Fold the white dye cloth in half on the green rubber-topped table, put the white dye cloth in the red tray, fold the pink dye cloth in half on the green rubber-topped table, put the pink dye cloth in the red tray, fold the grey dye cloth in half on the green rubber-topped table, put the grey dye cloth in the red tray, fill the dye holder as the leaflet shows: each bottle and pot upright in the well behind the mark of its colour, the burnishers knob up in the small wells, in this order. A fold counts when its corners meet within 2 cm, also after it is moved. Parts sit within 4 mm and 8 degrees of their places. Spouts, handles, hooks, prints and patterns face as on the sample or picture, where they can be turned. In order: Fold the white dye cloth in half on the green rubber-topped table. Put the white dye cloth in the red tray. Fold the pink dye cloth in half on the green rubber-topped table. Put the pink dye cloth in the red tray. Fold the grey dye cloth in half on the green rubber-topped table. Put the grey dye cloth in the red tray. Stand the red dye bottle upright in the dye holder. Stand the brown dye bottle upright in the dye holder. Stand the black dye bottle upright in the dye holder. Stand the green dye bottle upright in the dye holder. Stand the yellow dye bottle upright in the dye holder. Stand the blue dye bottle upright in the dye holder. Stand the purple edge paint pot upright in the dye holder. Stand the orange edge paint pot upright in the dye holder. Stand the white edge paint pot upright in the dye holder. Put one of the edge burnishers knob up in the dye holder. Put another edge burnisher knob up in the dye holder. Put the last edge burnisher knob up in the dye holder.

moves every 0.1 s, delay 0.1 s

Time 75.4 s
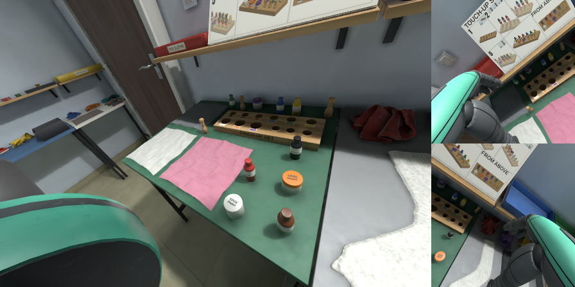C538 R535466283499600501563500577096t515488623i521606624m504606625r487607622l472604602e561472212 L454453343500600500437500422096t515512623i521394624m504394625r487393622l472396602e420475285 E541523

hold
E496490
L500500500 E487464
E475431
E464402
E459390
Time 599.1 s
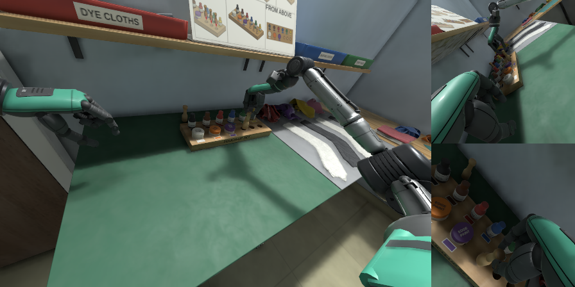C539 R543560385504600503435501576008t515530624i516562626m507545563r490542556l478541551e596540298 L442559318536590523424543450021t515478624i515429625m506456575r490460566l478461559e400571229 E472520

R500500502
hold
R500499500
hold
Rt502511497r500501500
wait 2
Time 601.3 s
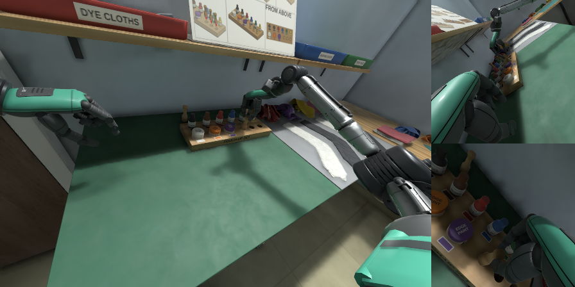C539 R543566387504600504436500577008t516530624i516561626m507545563r490543556l478541551e596541298 L442559318536590523424543451021t515478624i515429625m506456575r490460566l478461559e400571229 E472520

R500504499
R500503500
R500503500
R500502500e502497498
hold
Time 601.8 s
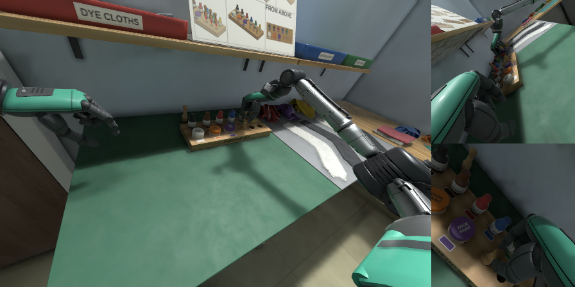C539 R543568387504600504436500577008t516530624i516561626m507545563r490543556l478541551e596542298 L442559318536590523424543451021t515478624i515429625m506456575r490460566l478461559e400571229 E472520

R500500500
R500500500
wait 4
Rt501507498i501493498
Rt500502500i500498500
Rt500499500i500501500
Rt500499500i500501500
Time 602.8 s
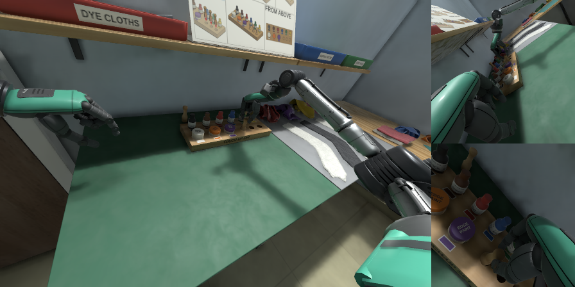C538 R547567388504600504436500577011t516528624i516563626m507545563r490543556l478541551e601540298 L446558319536590523424543451021t515478624i515429625m506456575r490460566l478461559e404570229 E472520

Rt500498500i500502500
Rt500498500i500503500
Rt500493500i500508500m500500502r500499502l500499502
Ri500508500m500501504r500500504l500499504
Rt499496500m500498508r500499504l500499503
Rm500498508l501499505
Ri499501499m500499506r500497504
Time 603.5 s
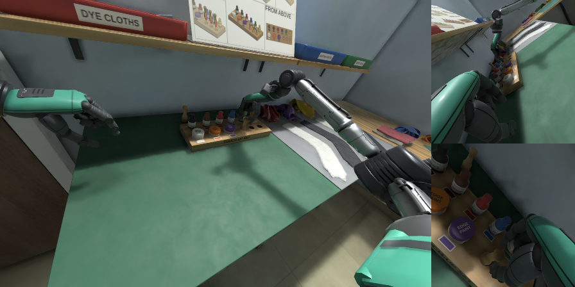C538 R547567388504600504436500577021t516522624i516572626m507545567r490542560l478540554e601540298 L446558319536590523424543451021t515478624i515429625m506456575r490460566l478461559e404570229 E472520

Rm500500503r500498504l501499504
Rm500500502r500499504l500500502
Rr500500502
Rr500500502l500500501
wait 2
R500497499
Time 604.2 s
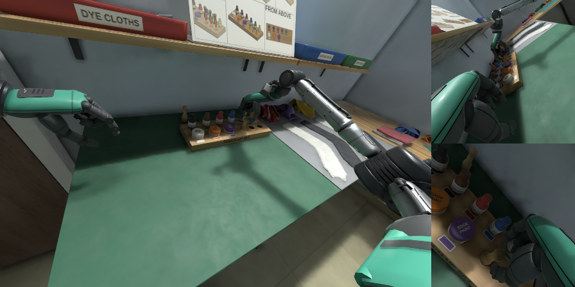C538 R547567388504600504436500577021t515522624i515573625m507543574r490540566l478539560e601540298 L446558319536590523424543451021t515478624i515429625m506456575r490460566l478461559e404570229 E472520

R500494499
R500490500
R500486500
R499484499
R498485498501500499500
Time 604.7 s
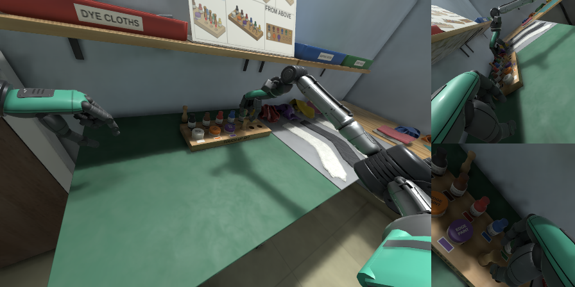C538 R547562387504600504436500577021t515522624i515573625m507543574r490540566l478539560e600539298 L446558319536590523424543451021t515478624i515429625m506456575r490460566l478461559e404570229 E472520

R495488497503499497500
R492492496505498495500t500499500
R487496494507497493500
R484496492507497493500
R480496491507497493500
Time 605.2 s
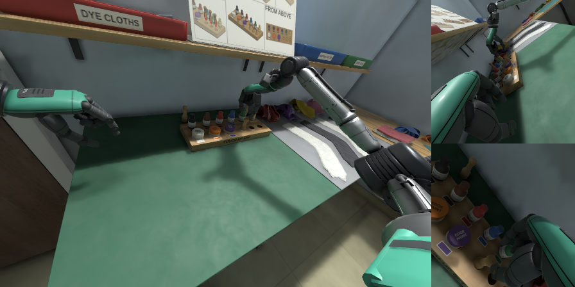C538 R544558386511599510434499575022t515521624i515573625m507543574r490540566l478539560e600538299 L446558319536590523424543451021t515478624i515429625m506456575r490460566l478461559e404570229 E472520

R477497490507497493500
R475498490507497493500
R475498490507497493500
R475498490507498493500
R476499490507498493500i500501500
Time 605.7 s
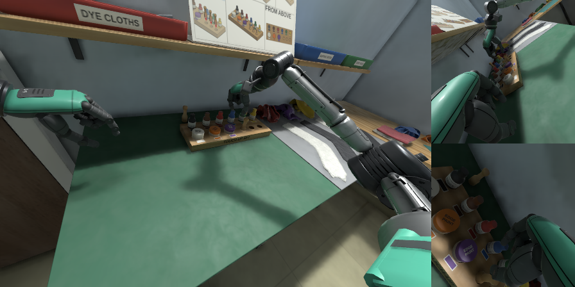C538 R533556382523594524430499571022t515521624i515573625m507543574r490540566l478539560e597539301 L446558319536590523424543451021t515478624i515429625m506456575r490460566l478461559e404570229 E472520

R477500491506497493500
R478500492506497493500
R479500494506497494500
R480500496506496495500
R480500498506496496500
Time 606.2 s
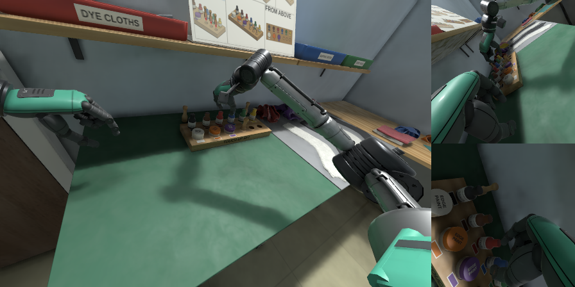C538 R521556378533587536427500568022t515521624i515574625m507543574r490540566l478539560e591541304 L446558319536590523424543451021t515478624i515429625m506456575r490460566l478461559e404570229 E472520

R479501498506496496500
R478502500506496496500
R478501501506496496500
R478502503505496496500
R478502504505496496500
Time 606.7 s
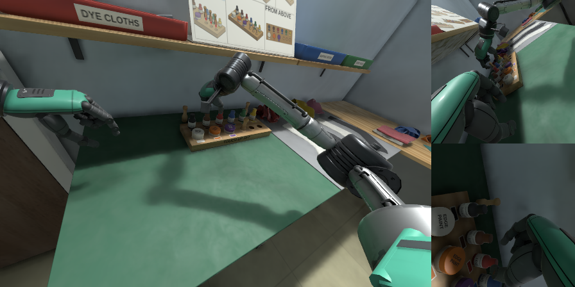C538 R509557379537579548421499562022t515521624i515574625m507543574r490540566l478539560e582543308 L446558319536590523424543451021t515478624i515429625m506456575r490460566l478461559e404570229 E472520

R479503505506497496500
R480502505506497496500
R481502506506496496500
R482502506506496496500
R483503508504497497500
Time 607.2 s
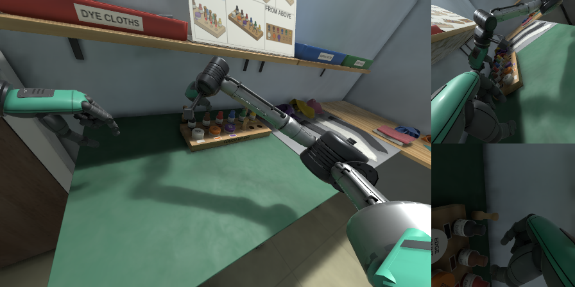C538 R498558382539571558418499557022t515521624i515574625m507543574r490540566l478539560e574544311 L446558319536590523424543451021t515478624i515429625m506456575r490460566l478461559e404570229 E472520

R483503509502498498500
R484504510
R485505511501500500500
R485506512
R485506513
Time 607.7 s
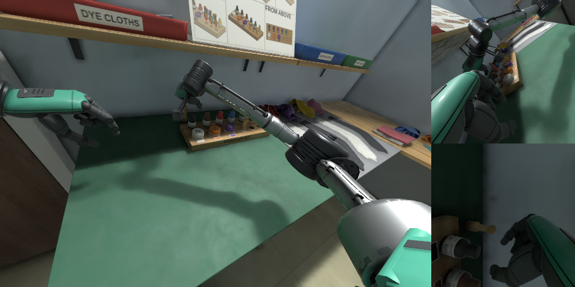C538 R489560388540568561417500555022t515521624i515574625m507543574r490540566l478539560e564545313 L446558319536590523424543451021t515478624i515429625m506456575r490460566l478461559e404570229 E472520

R486507513e484498503
R487506514
R489505513
R490504510
R493503508
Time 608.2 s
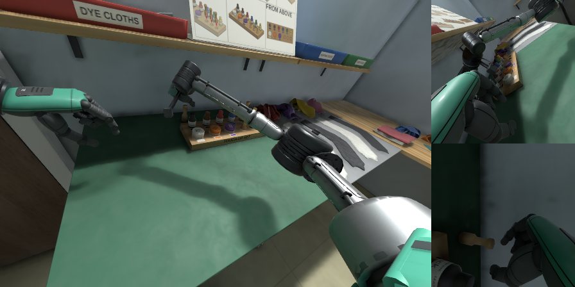C539 R478564395540568561417500555022t515521624i515574625m507543574r490540566l478539560e552545314 L442559318536590523424543450021t515478624i515429625m506456575r490460566l478461559e400571229 E472520

R494502507
R497502505
R498501502
hold
R500499500
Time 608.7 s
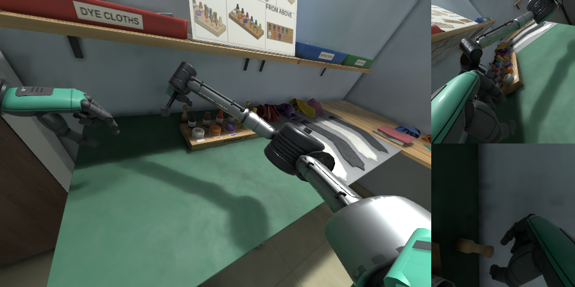C539 R476566397540568561416500555022t515521624i515574625m507543574r490540566l478539560e549545314 L442559318536590523424543451021t515478624i515429625m506456575r490460566l478461559e400571229 E472520

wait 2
R500500500
hold
R500502500
R500503499
R500505499
R500505500
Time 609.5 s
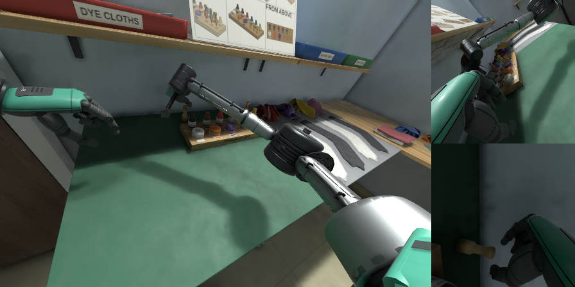C539 R476567397540568561416500555022t515521624i515574625m507543574r490540566l478539560e549546314 L442559318536590523424543451021t515478624i515429625m506456575r490460566l478461559e400571229 E472520

R500505500
R500505499
R500506499
R501505500
R500504500
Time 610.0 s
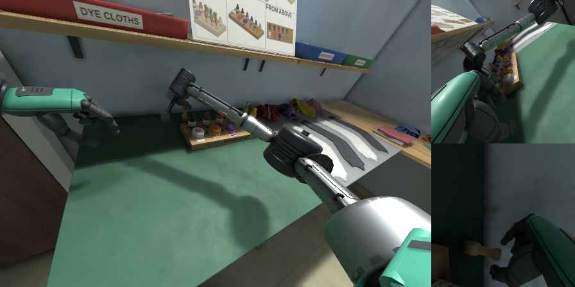C539 R476570397540568561416500555022t515521624i515574625m507543574r490540566l478539560e549547313 L442559318536590523424543451021t515478624i515429625m506456575r490460566l478461559e400571229 E472520

R500502500500499500500
hold
hold
hold
Rt500505500i500496500
Rt500511500i500491500
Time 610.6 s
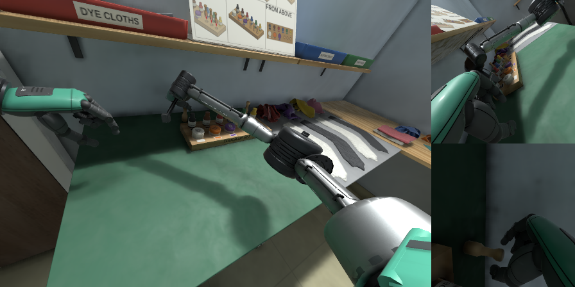C539 R476571397539568562416500554021t515522624i515573625m507543574r490540566l478539560e549548313 L442559318536590523424543451021t515478624i515429625m506456575r490460566l478461559e400571229 E472520

Rt500512500i500489500
Rt500507500i501489500
Rt500504500i500496500
Rt500503499
Rt501508497i501495498m500500498r500501498l501500498
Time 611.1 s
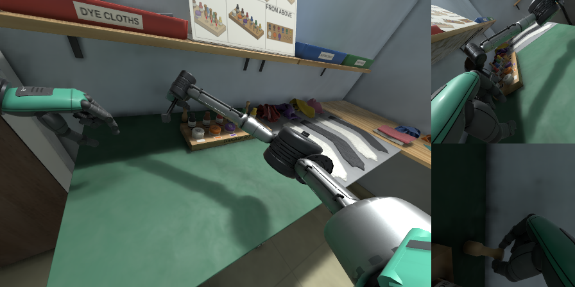C539 R476571397539568562416500554008t515530625i515564626m507543574r490540566l478539560e549548313 L442559318536590523424543451021t515478624i515429625m506456575r490460566l478461559e400571229 E472520

Rt501512496i502490497m500500497r500500497l501500497
hold
Rt501511497i502489497m500500497r500500497l501500497
Rm500500497r500500497
Rm500500497l501500498
